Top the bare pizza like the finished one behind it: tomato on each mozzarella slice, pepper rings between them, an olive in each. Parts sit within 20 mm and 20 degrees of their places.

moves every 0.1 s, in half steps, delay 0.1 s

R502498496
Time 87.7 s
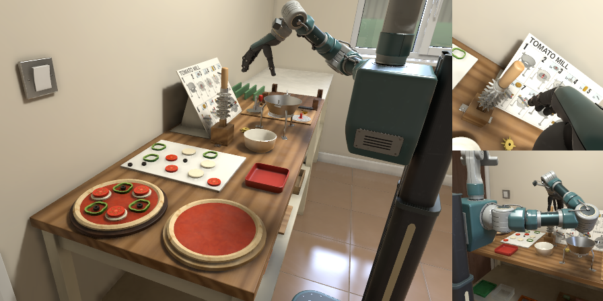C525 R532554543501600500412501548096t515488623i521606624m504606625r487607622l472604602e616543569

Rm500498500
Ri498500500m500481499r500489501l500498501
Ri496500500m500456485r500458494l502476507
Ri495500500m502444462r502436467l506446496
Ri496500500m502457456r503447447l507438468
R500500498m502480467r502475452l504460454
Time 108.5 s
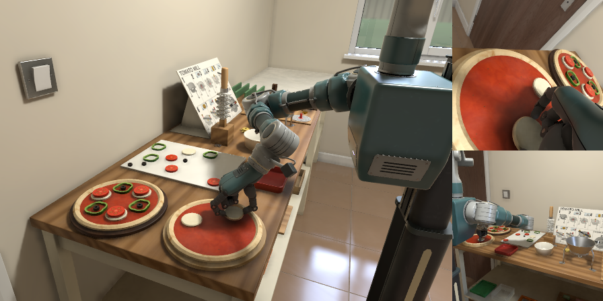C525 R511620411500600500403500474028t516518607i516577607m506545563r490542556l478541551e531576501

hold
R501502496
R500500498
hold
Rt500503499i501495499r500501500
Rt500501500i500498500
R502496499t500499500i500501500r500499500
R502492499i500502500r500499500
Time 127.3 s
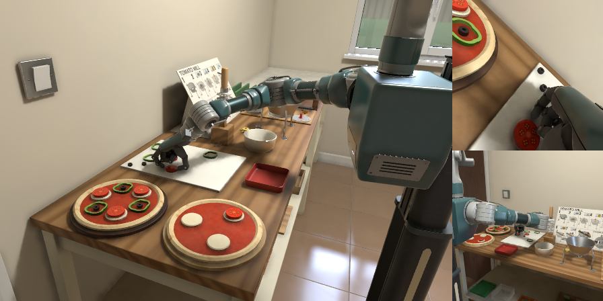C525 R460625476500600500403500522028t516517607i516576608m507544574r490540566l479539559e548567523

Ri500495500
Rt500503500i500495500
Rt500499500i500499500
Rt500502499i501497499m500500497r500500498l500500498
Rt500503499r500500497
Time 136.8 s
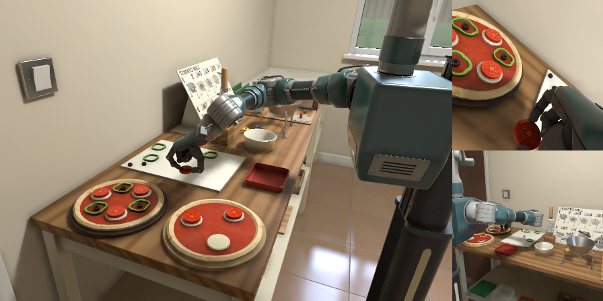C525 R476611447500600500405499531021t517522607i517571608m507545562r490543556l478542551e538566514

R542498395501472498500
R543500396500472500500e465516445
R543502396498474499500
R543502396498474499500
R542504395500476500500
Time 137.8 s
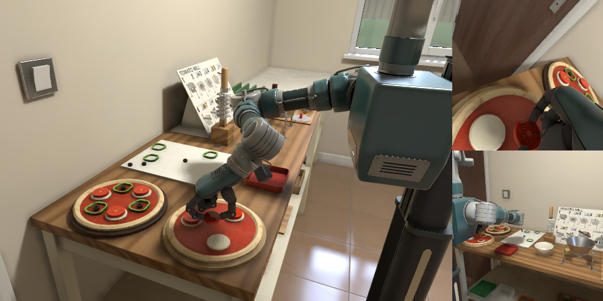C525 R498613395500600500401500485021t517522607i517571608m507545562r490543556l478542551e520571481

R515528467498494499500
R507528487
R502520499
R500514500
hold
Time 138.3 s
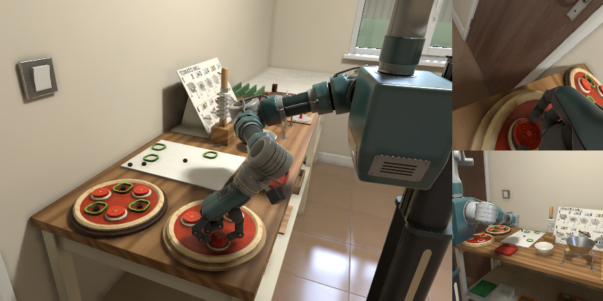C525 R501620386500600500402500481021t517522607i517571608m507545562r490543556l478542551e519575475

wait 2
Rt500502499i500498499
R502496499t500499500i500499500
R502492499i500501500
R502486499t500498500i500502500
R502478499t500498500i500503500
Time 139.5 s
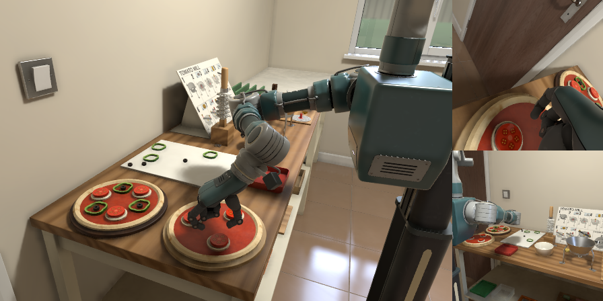C525 R498612391500600500402500481034t515513611i515580613m507543567r490542558l478541552e519570479

R445484599500504500500t499498504m500501505
R445488600500506500500t499500501r500499505l501499504
R446492598500506500500t501500500r500500502
R444492597500506502500t501499500
R444494597502508500500
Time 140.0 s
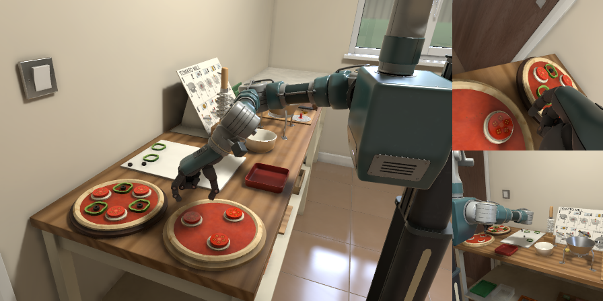C525 R484609416501600500401500486043t514508620i515588621m507544574r490540566l479539559e527566501

R446498598502508501500
R446498598500508500500
R446500598500508500500
R444500597500506500500
R444502597502506501500
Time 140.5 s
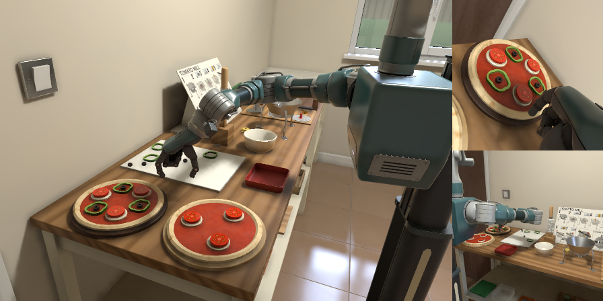C525 R469608442501600500400501492044t515506620i515588621m507544574r490540566l479539559e538562515

R444502597501508502500
R446504598499508502500
R446508598500506500500
R446510598500506500500
R446512596502506501500
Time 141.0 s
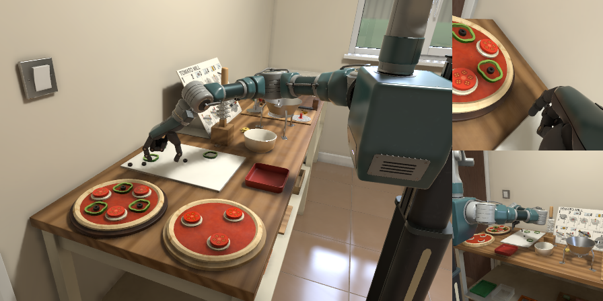C525 R454610468501600500400501498044t515506620i515588621m507544574r490540566l479539559e544560521

R449516592501506502500
R457518578
R466520559500504500500
R478520538
R488520522
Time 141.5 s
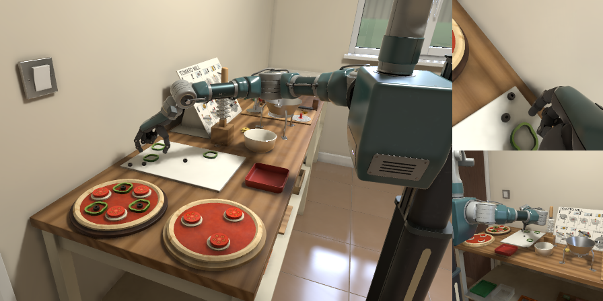C525 R442614490500600500400500502044t515506620i515588621m507544574r490540566l479539559e543561521

R496516509
R499512502
hold
R503502497
hold
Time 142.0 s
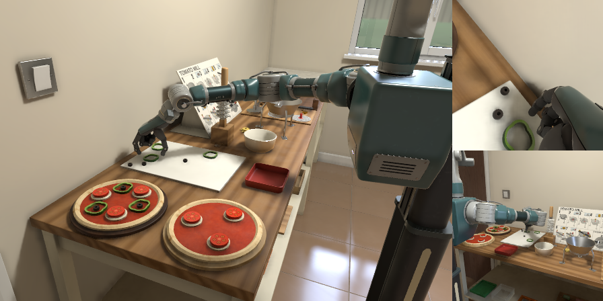C525 R440618494500600500400500503044t515506620i515588621m507544574r490540566l479539559e543562520

hold
R501516498500496500500t500502498i500497496
R498532499500494500500t500505492i500495493
R500532500500492500500t500505492i500495493
R501518498501494502500t500504492i500496492
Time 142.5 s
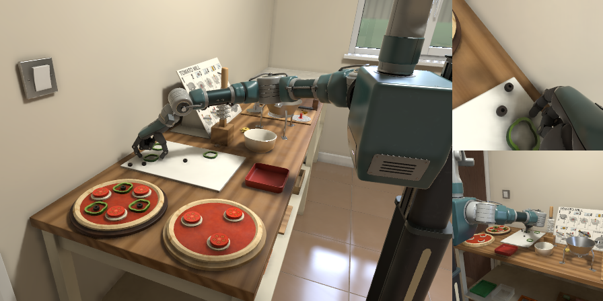C525 R440623494501600500400501500038t515510616i515583616m507544574r490540566l479539559e543564519

R503508497t501505493i501496493
R503506497500498500500t501505494i501496494
Ri501496497
Rt500501500i499500500
Rt500501501i500497501m500500499
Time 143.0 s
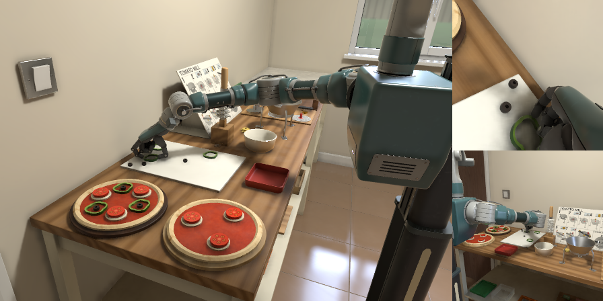C525 R440625494500600500400500497030t516516607i516578608m507544574r490540566l479539559e543565519

Rt500504501i501495500m500500497r500500497l500500498
Rt500504500l501500497
Rm500500497r500500497
Rt500503499i500497499m500500497r500500497l501501497
Rm500500497r500500497
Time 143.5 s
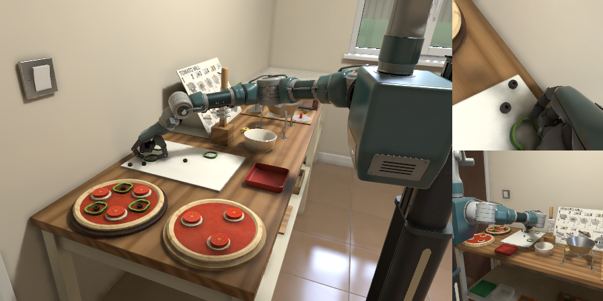C525 R440624494500600500400500497029t516517608i516577609m507544571r490540563l479539557e543565519

Rm500500497l500500498
R502498499t501504498i501497498m500500497r500501498l500501498
R502494499t501505498i501495498r500501498
R503488497
R504474493
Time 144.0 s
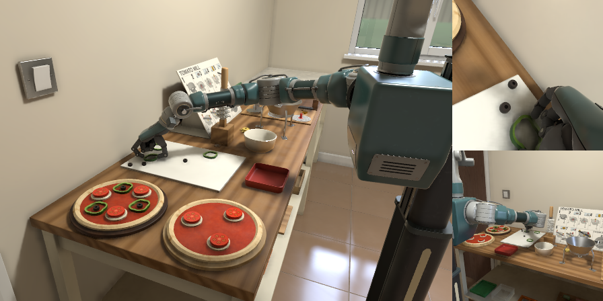C525 R440624494500600500400500497027t516518607i516577607m507544566r490541559l479540553e543565519

R510466486t500504500i501494499m500501498r500501498l500501499
R524462471
R538464450500498500500
R551466431500496500500t500505499m500500498r499501498l500501499
R561472417500494500500
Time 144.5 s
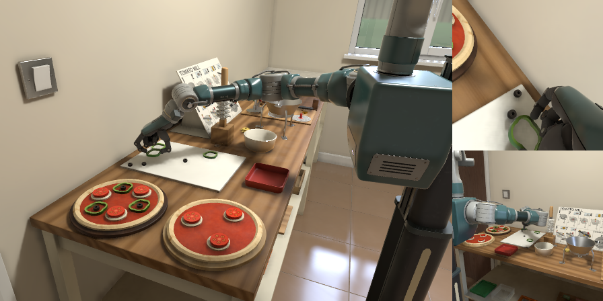C525 R445616486500600500400500497027t516518607i517575608m507545564r490542557l479541552e545562522

R567480410500494500500
R567486410501494498500
R567490410501494498500
R567492408500492500500
R567496408500492500500
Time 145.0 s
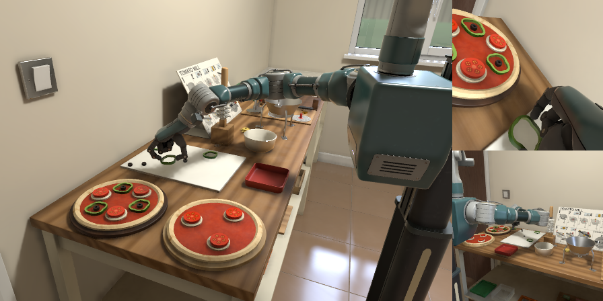C525 R462611464500600500400500491027t516518607i517575608m507545563r490543556l478542551e547561524

R567498408500494500500
R567500408501494498500
R567502408501492498500
R567504410
R567508410500494500500
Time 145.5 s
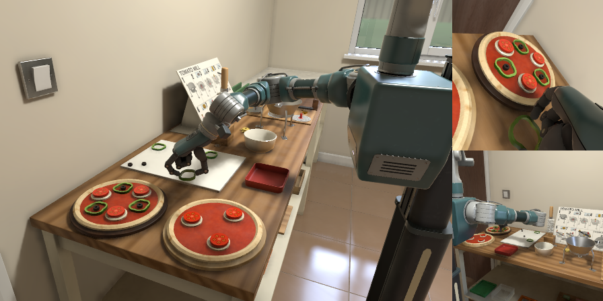C525 R479611441500600500401500485027t516518607i517575608m507545563r490543556l478542551e543564519

R566514412500494500500
R563518415500494500500
R551524431
R538528450500498500500
R522532473
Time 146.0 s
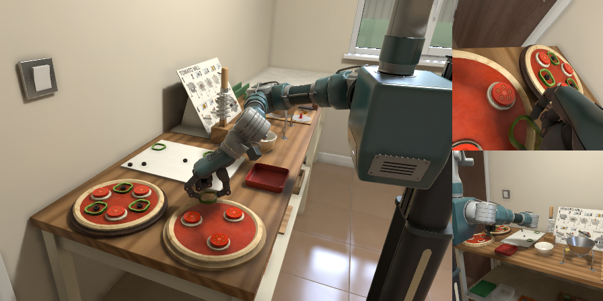C525 R494616421500600500402500481027t516518607i517575608m507545563r490543556l478542551e534570508

R509528488
R501522496
R501514498
hold
hold
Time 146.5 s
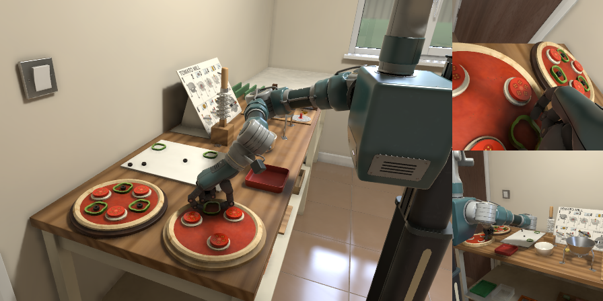C525 R496622418500600500402500481027t516518607i517575608m507545563r490543556l478542551e534574506

R500500498
hold
Rt501504499i500497499
Rt500501500i500499500
R501496498t500499500i500501500
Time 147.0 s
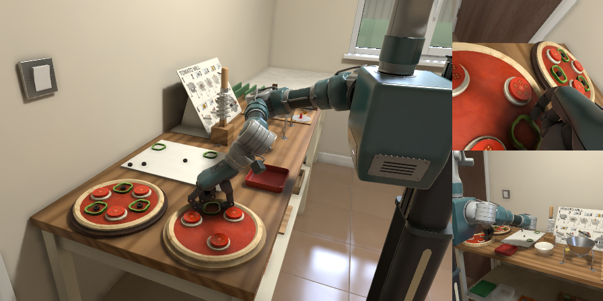C525 R496622419500600500402500481027t516518607i517576608m507545563r490543556l478542551e534574506

R502492499t499498500
R502486499t499498501i500502500
R502476499t499497502i499503501e499496502
R498466501t499494506i499506506m500499503r500499502l500499502
R489462520500504500500t499491512i499507513m500499507r500499504l500499503
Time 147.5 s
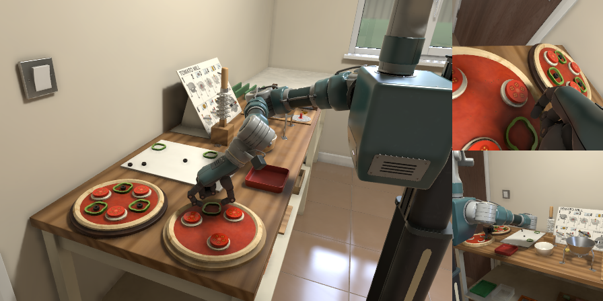C525 R496618419500600500402500481031t515515608i516578609m507545563r490543556l478542551e533573506

R473462547500508500500t500492511i500505511m500498507l501498505
R461470572500512500500i500503506m500500506r500499506l500499503
R452476591500518500500t499498503i500502502m500500505
R448482598500520500500t499500501r500499505l500500502
R445486600500522500500t500499500
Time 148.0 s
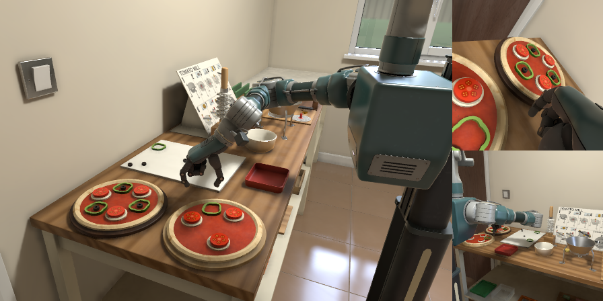C525 R487610435500600500400500491043t515506621i515586621m507543572r490541563l478540556e539567515

R445490600500522500500t501500499
R445494600500524500500m500500501l501500501
R445496600502526500500
R445496600502526501500
R445498600500526500500l500499501
